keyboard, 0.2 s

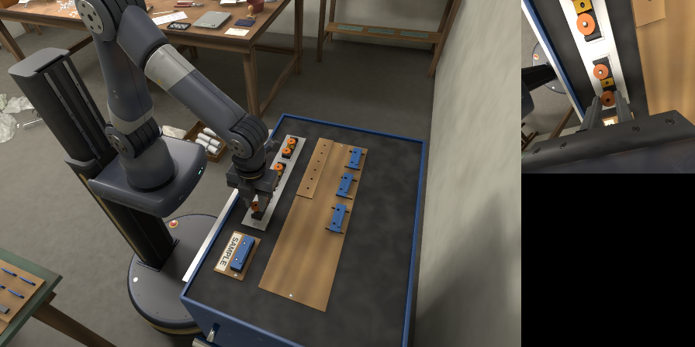R -55 632 467, 0 100 0, 93 0 -38, 25. Base. Camera 678, -5 74 67, 100 7 0

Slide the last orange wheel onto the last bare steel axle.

> a1 f1 x10
